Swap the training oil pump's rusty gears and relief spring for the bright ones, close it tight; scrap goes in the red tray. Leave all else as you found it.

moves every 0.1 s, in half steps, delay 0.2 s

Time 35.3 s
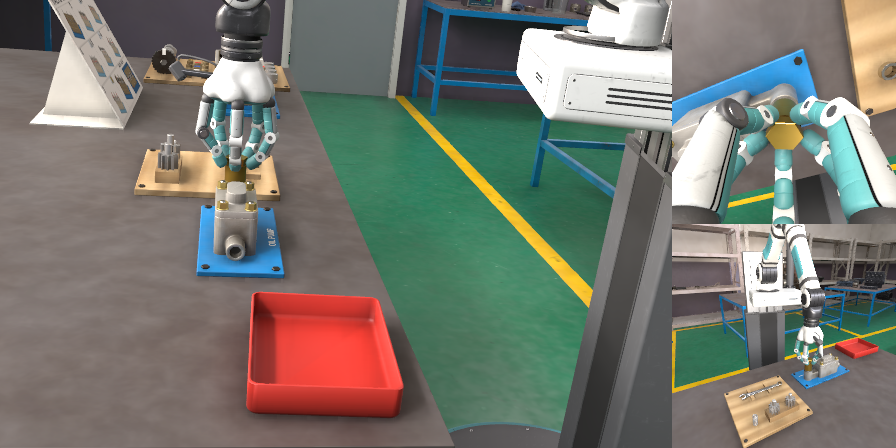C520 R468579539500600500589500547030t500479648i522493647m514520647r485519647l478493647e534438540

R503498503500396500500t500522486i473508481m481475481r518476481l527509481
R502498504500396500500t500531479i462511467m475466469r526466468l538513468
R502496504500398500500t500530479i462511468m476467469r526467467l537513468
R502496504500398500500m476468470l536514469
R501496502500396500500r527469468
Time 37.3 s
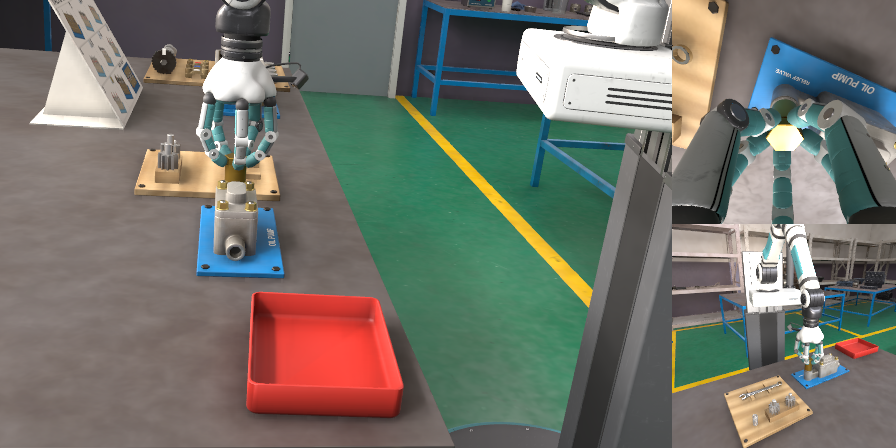C520 R468580539500600500468500405025t500481646i518494646m513516646r485517646l481494646e534439540

R502496499500396500500
R504496498500398500500
R504496498500398500500
R504496498500396500500m473471470r528470468
R504496498500396500500
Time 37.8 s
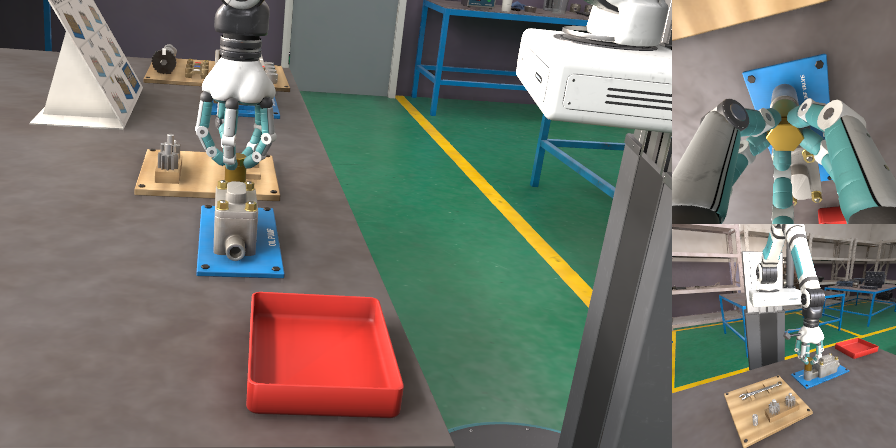C520 R468579539500600500561500420025t500481646i518494646m514516646r486517646l481494646e534439540

R504496500498410501500
R504496500498448501500
hold
R504496500500498500500
hold
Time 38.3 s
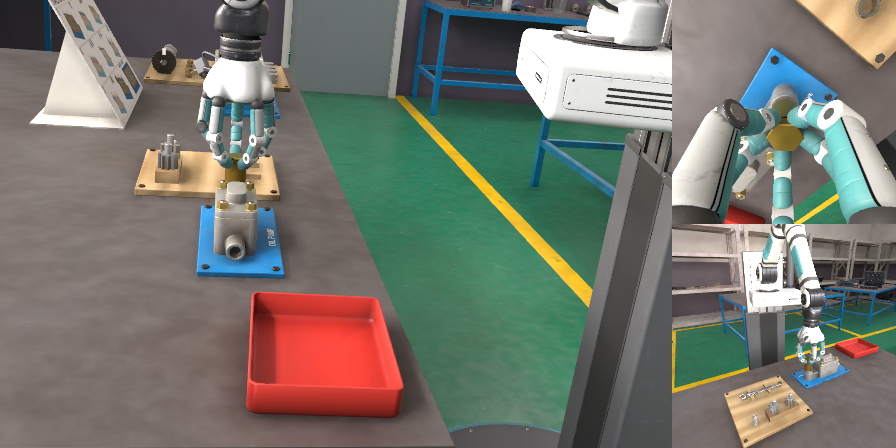C520 R468579539500600500598500480025t500481646i519494646m514516646r486517646l481494645e534438540

Rt500519489i474508482m481479483r520478482l526509483
R504496500500502500500t500505498i493502497m495495497r506494497l507502497
Rt500499500i501500500m500500501r500500501l499500500
R504496500500504500500m500501500r500501500
Rt500500499r499500499
Rt500500499i500501499m500501499r500500499l500500499
R503498501500514500500t500498499i502500499m501503499r498503499l497500499
